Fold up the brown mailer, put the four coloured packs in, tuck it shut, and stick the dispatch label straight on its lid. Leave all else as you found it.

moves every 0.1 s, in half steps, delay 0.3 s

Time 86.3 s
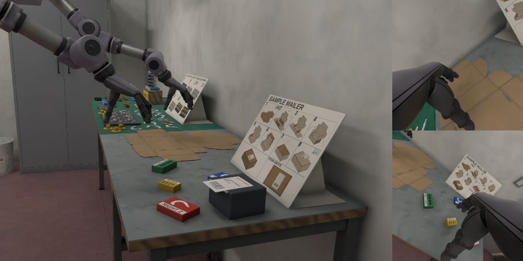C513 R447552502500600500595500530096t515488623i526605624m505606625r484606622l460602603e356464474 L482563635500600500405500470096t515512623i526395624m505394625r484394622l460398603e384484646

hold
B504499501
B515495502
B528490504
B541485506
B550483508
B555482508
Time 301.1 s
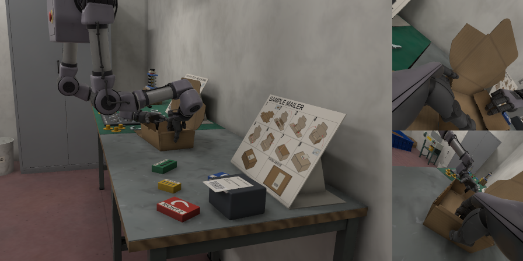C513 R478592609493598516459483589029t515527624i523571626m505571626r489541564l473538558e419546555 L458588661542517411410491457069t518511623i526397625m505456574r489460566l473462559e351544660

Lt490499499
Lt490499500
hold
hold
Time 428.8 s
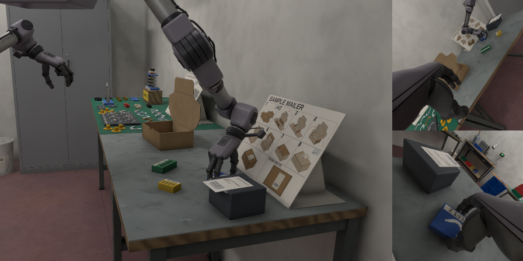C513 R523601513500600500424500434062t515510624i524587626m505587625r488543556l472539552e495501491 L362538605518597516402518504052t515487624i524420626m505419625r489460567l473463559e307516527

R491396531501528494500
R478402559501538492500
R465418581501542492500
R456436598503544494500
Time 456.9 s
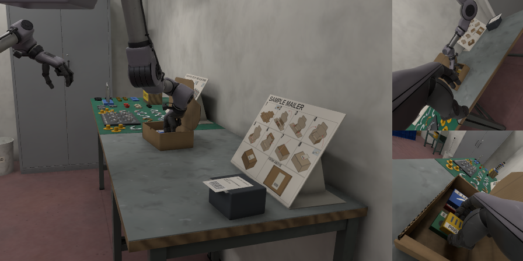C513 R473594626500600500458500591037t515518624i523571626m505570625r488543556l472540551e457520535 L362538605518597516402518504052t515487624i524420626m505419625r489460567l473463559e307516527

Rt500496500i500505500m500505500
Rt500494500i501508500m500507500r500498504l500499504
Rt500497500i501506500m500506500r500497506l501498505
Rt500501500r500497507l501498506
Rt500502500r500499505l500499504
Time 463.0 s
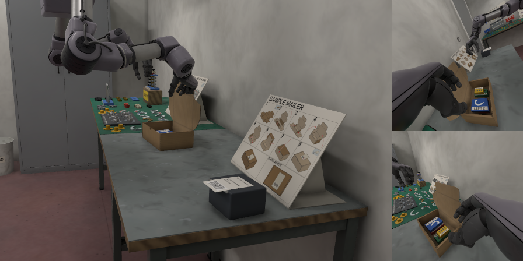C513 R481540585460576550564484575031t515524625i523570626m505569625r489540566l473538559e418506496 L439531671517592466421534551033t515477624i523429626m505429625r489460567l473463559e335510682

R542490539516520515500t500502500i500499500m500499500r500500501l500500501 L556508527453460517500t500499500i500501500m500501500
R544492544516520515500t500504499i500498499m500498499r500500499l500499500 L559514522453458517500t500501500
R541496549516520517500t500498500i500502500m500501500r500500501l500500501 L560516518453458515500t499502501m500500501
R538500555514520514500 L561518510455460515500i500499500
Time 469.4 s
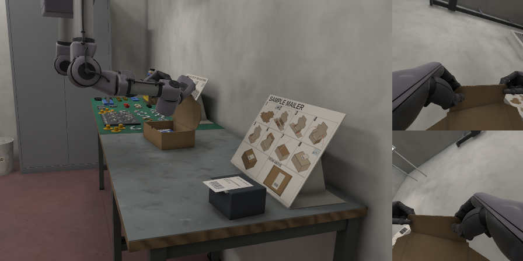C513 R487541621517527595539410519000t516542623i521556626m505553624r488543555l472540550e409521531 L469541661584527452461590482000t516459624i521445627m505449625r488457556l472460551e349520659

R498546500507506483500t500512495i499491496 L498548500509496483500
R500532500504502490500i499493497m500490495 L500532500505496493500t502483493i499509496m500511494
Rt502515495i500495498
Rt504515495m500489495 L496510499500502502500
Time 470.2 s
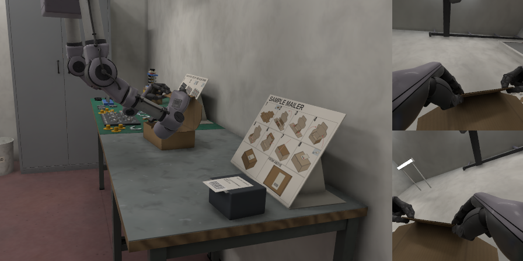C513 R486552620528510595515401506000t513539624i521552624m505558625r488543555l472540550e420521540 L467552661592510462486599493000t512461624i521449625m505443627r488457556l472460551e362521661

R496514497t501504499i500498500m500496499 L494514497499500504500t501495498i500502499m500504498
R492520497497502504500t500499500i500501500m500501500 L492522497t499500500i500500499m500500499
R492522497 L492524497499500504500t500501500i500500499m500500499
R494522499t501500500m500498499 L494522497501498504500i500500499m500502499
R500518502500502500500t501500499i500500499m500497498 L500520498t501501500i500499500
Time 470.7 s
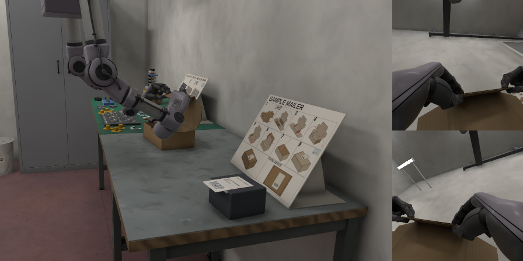C513 R486553620529510595514401506001t513539624i521553625m505559626r488543555l472540550e420521540 L467552661592510462486599493001t512462624i521449626m505442627r488457556l472460551e363521661

R500518502t501498500i500502500m500497498 L500520498t501502499i500498500m500504498
R500518502498500502500t502494499i501509500m500498497r500499503l500499502 L502518498500500502500t502506499i501492500m500504496r500501502l500501502
R500518502t503490500i501512501m500501497r500498506l500499504 L503518496t503509499i501489500m500503495r500501505l500501504
R500512502498500502500t502490500i501510501m500502497r500497507l500499504 L500512498t503511500i501488501m500501495r500501505l500501504
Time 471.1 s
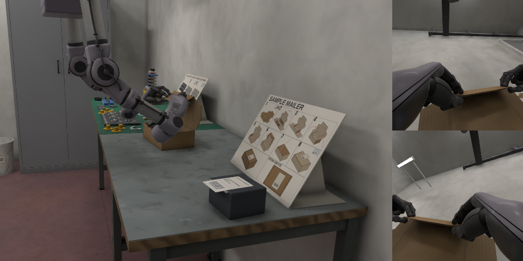C513 R485557620531511595515401506009t512536624i521554625m505566628r488543555l472540550e422521541 L466556661592511464485599493009t511464625i521447625m505434629r488457556l472460551e364521661

Rt501495501r500499506l500499505 L500504498500500502500t501505500m500500496r500501506l500501505
Rt500499500i500502500r500500504l500499504 Lt500501501i500497500r500501505l500501504
Rt500501500i500501500r500500503l500499504 Lm500503498r500501504l500501504
R500498498t500502500i500499500m500502500 L500498500t500498500i500501499m500498500
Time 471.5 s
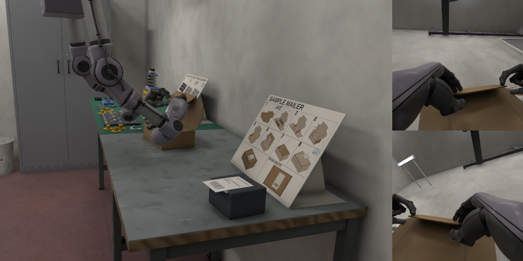C513 R485560620531512594515401507025t515527624i522565625m505569625r489540561l473539554e424521543 L466559660593512464485599493024t514473624i522436625m505432625r488458560l473461554e368521662

R496482497499496506500t500508499i500496499m500499500 L496482499495506505500t501496499i500502500m500499501
R491460494498490514500m500498500r500500498l500500499 L490462498492510513500t501492498i500504499m500501500r500500499l500500499
R493450495495488521500m500497500l500500498 L489454504489510518500m500502501r500500498l500500498
R500448498492490525500t501504499i500497500m500497500r500500497l500500498 L492454513486510522500t500495499i500503499m500502500r500500497l500500498
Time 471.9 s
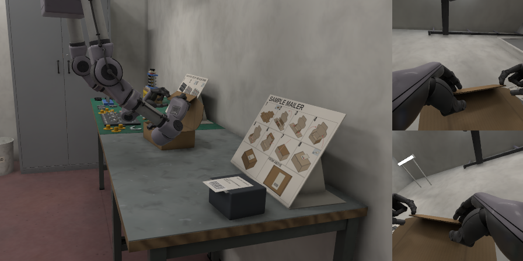C513 R485560620531512594515401508028t515526624i522567625m505571624r489540566l473538559e424521543 L466559660593512464484599493028t515474625i522433625m505430624r489460566l473462559e367521662

R508456503495496517500t501505499i500498500m500497500r500501498l500500498 L486470534490506515500t500496499i500503500m500502500l500500498
R509464506t500494501i500503501m500498501r500500503l500500502 L475490555495502505500t500495499i500504499m500503499r500499498l500500498
R507474505500500500500 L470500572489504508500t500495499i500504499m500503499r500499498
R506484503 L473504577477508519500t499508502i500495501m500502501r500500504l500500503
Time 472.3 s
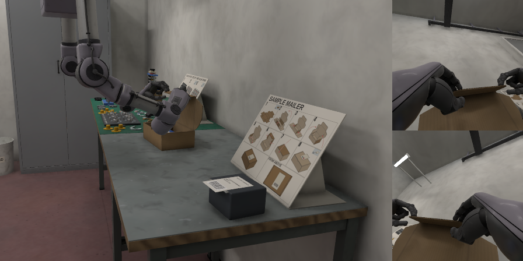C513 R484550619521520596529405514017t515534623i522563625m505568624r489540563l473538557e413521534 L464551661587521456471595487018t516467623i522436624m505431624r489460564l473462558e354521661

R504494501 L482510572467512529500
Ri500501500 L491514567459514538500t500509502i500495501
L499518559455516541500
L502520551455516539500
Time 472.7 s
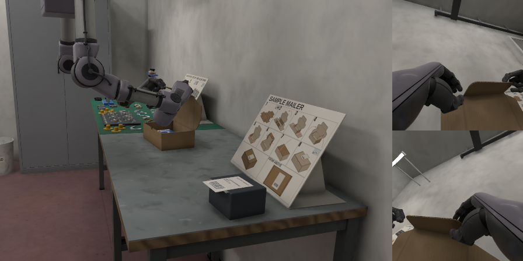C513 R486545620520522595531406515022t515529624i522565625m505567625r489540566l473538559e411521532 L459550674583524450462590479012t515464622i522439624m505434624r489459562l473462557e349518671

L507522544455516539500
L512524540455516541500
L517524533457516542500
L522524526455516541500
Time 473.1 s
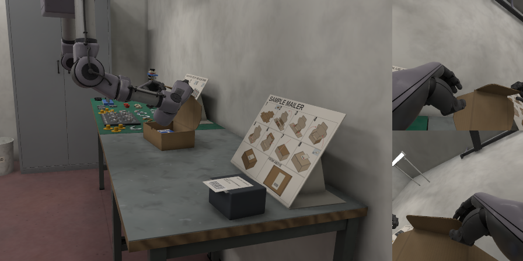C513 R486544620521521595531406514023t515528624i522566625m505567625r489540566l473538559e411521532 L457554687569526432435565460023t515472624i522434625m505434625r489459566l473462559e350515680

L533526511455516543500
L541526497457516540500
L530518493472510526500
L511506498490504511500
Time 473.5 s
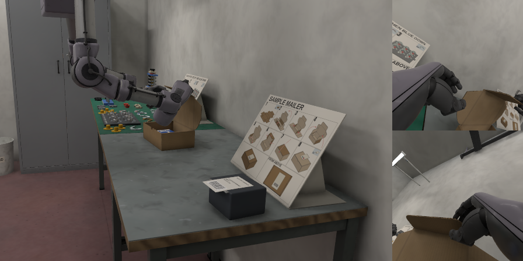C513 R486544620521521595531406514023t515528624i522566625m505567625r489540566l473538559e411521533 L460558694552518416416527453023t515472624i522434625m505434625r489459566l473462559e360514685

L498502500
hold
hold
hold
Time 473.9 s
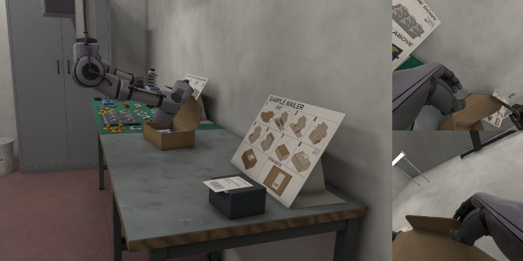C513 R486544620521521595531406514023t515528624i522566625m505567625r489540566l473538559e411521533 L465562693542508410410500457023t515472624i522434625m505434625r489459566l473462559e370513686

Rt500502500i500496500m500497500 L509500481
Rt500504500i499495500m500495500 L520500463
Ri499494500m500495500 L524500453500498500500
R500498500t500504500i499494500m500495500 L521500457
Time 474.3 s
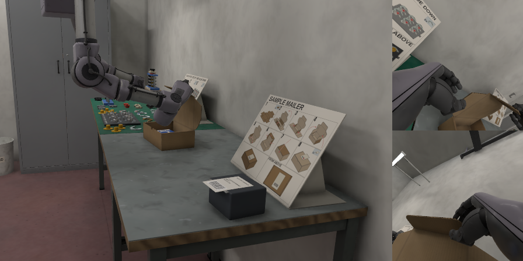C513 R486544620521521595531406514023t515528624i522566625m505567625r489540566l473538559e411521533 L465562693542509410409500457023t515472624i522434625m505434625r489459566l473462559e370513686

Rt500503500i499494500m500495500 L512500474
Rt500503500i499494500m500495500
Rt500503501i499494500m500495500
Rt500504500i500499499m500495500
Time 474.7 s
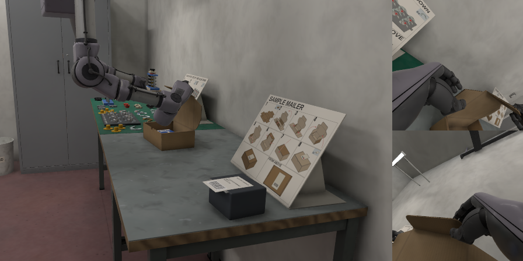C513 R486544620521521595531406514014t515532624i522560626m505561625r489540566l473538559e411521533 L469562685543509410410500457023t515472624i522434625m505434625r489459566l473462559e370516680

Rt500505500i500500499m500495500
Rt500506500m500496500
Rt500503500m500499499 Lt500498500i500501500m500501500
Rt501513495i499493498m500492496r500500499l500500499 Lt500495500i500504500m500504500
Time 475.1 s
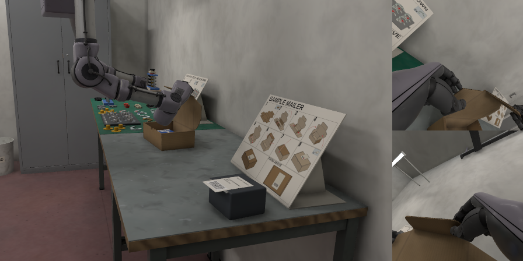C513 R486544620521521595531406514003t515536625i521554626m505554626r489540566l473538559e411521532 L470562683543509410410500457023t515472624i522434625m505434625r489459566l473462559e370516679

Rt503526487i499486494m500485491r500500497l500500497 Lt500495500m500504500
Rt505535479i498481490m500480487 Lt500496500i500504500m500505500
Ri499482491r500500497l500500498 Lt500496500i500504500m500505500
Ri498482491m500480488r500500497l500500498 Lt500496500i500504500m500505500
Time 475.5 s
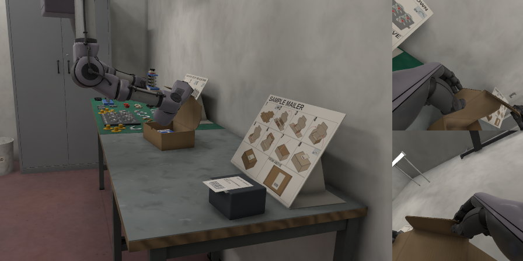C513 R486544620521521595531406514000t515539625i521555625m505554626r489540566l473538559e411521532 L470562683543509410410500457022t515472624i522434625m505435625r489459566l473462559e370516679

Rt505534481r500500497l500500498 Lt500496500i500504500m500505500
Rr500500497l500500498 Lt500496500i500504500m500505500
Lt500496500i500505500m500505500
Rr500501497l500501498 Lt500495500i500505500m500504500
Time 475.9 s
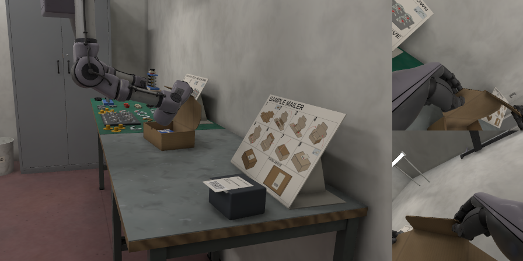C513 R486544620521521596531406514000t515541623i521553624m505552625r489540562l473538556e411521533 L470562683543509410410500457009t515465624i522440625m505442625r489459566l473462559e370516679

Lt500501500i500505500m500500499
Lt501492497i500503499m500504498r500500499
Rt506534481r500501499l500501498 Lt502477490i499509495m500511494r500500497l500500498
Lt505464481i499515492m500517490
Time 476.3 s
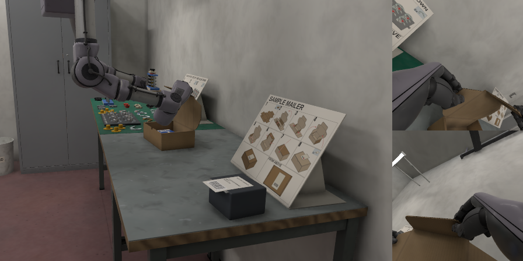C513 R486544620521521596531406514000t515541623i521553624m505552625r489540559l473538553e411521533 L470562683543509410410500457001t515462625i521446625m505447626r489459566l473462559e370516679

Lt505463479i499517491m500518489r500500497l500500497
Rr500501499l500501500 Lt506465480r500500497
Ll500500498
Lr500500497l500500498
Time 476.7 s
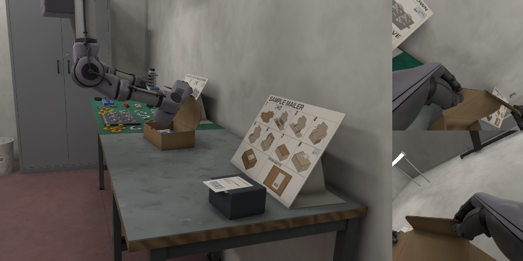C513 R486544620521521596531406514000t515541623i521553625m505552625r488542557l472540551e411521533 L470562683543509410410500457000t515460624i521448624m505447625r489459564l473462558e370516679

Ll500500498
L498500500500496500500m500519489r500499497l500499498
L489500494500482500500
L478500486500466500500r500499498l500499498
L473500481498456500500
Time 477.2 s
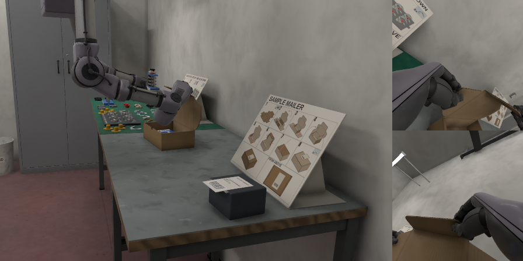C513 R486544620521521596531406514000t515541623i521553625m505552625r488543556l472541551e411521533 L470562683544509410410500456000t515459623i521448624m505447625r488459559l473462554e370516679

L475500478498454500500t506466481r500499498l500499498
L480500474498454500500
L482498473498456500500
L485498469498454498500
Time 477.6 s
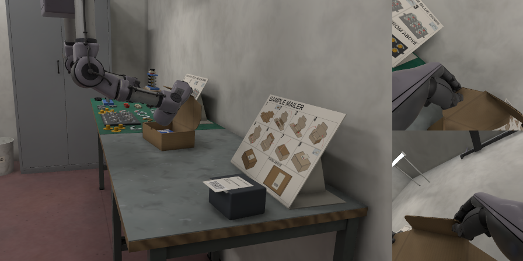C513 R486544620521521596531406514000t515541623i521553624m505552625r488543556l472541551e411521532 L467562681565509424424500435000t515459623i521447625m505447625r488458557l472461552e356519672

L489498470500458498500
L495498481500474500500
hold
L505500497
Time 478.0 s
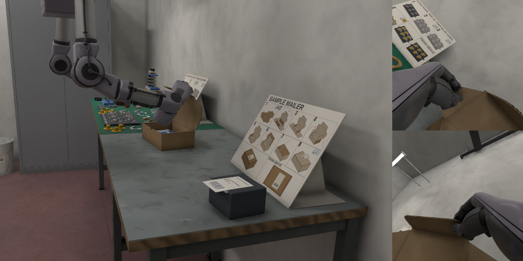C513 R486544620521521595531406514000t515541623i521553624m505552625r488543556l472541551e411521532 L463562677586509450450500414000t514459623i521447625m505447625r488457555l472460551e344520658

hold
hold
L499500492t505474488i499514494m500515492
L498500488t502491497i500505499m500505498
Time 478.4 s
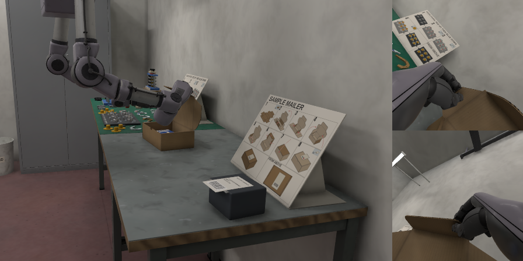C513 R486544620521521595531406514000t515541623i521553624m505552625r488543556l472541551e411521532 L463562676590509457457500410000t515459623i521447625m505447625r488457555l472460551e342519654

L496500485498502500500t499500500i500499500m500499500
L496500485t499500500
L496500485t500500499i500499499
L497500483t500501499m500500499
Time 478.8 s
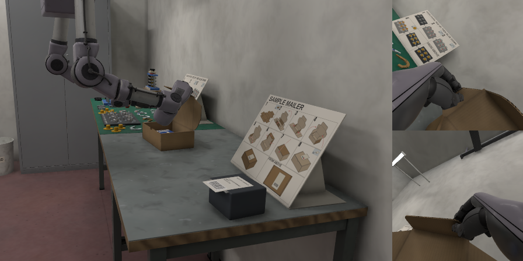C513 R486544620521521595531406514000t515541623i521553624m505552625r488543556l472541551e411521532 L462562675590509457456500410000t515460624i521446625m505447625r488457555l472460551e342519653

L495500483t500503499i500498499m500498499
L495498481t500507500i501494500m500493499r500501503l500501502
L497498471t500510501i501489500m500489499r500501505l501502505
L499500457i501489500m500489500r500501506l501502506
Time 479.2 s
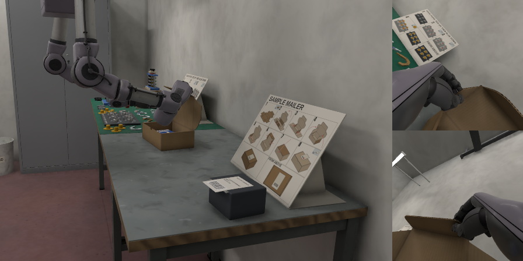C513 R486544620521521595531406514000t515541623i521553624m505552625r488543556l472541551e411521532 L461562672589509456456500410002t515461623i521444625m505444625r488457555l472460551e341519651

L506500450i501492500m500492500r500501506l500501505
L517500448r500501505l500500504
L528498452t500501500
L533498459i500501500m500502500r500501502
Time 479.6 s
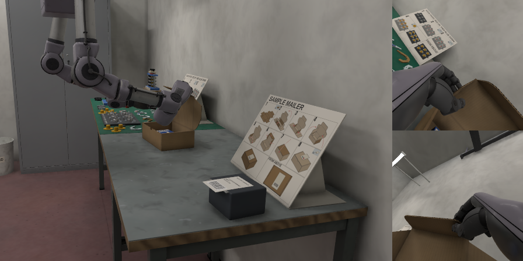C513 R486544620521521595531406514000t515541623i521553624m505552625r488543556l472541551e411521532 L460562665589509456456500410025t515471624i522431625m505431625r488459561l473462556e339519646

L524500476i500504500m500504500
L509500491i500505501m500504501
Li500504501m500503501
Li500504500
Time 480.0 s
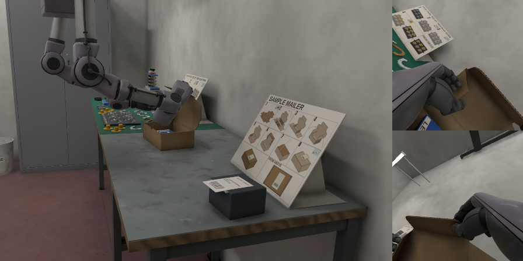C513 R486544620521521595531406514000t515541623i521553624m505552625r488543556l472541551e411521532 L466561656590509456456500410028t514472624i523428625m505430625r489460566l473462559e344519636

L497502504i500504500m500501500
L482502523i500503499
L464500545
L458500558500502500500
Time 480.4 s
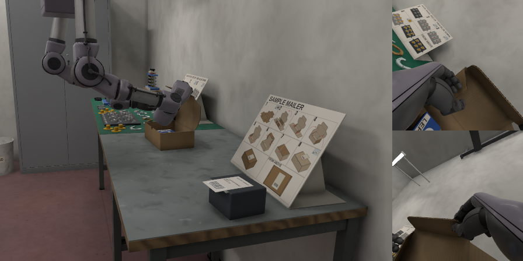C513 R486544620521521595531406514000t515541623i521553624m505552625r488543556l472541551e411521532 L466561656589509456456500410024t514472624i522432626m505433626r489460566l473462559e345519635

L460500558500504500500
L450498547500510500500i500499500
L440494535504516499500
L456484531520516491500
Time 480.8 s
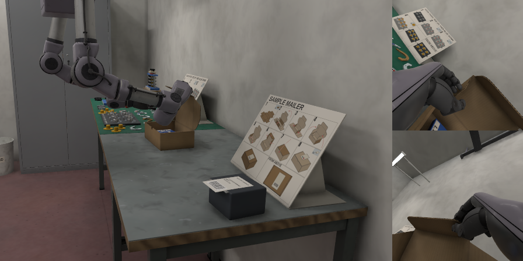C513 R486544620521521595531406514000t515541623i521553625m505552625r488543556l472541551e411521532 L459561665589509455455500411023t514472624i522434625m505434626r489460566l473462559e339519643

L482470536537512482500
L505462533549510473500
Rt507534481m500480487 L516464525553508472500
L523464518553506472500
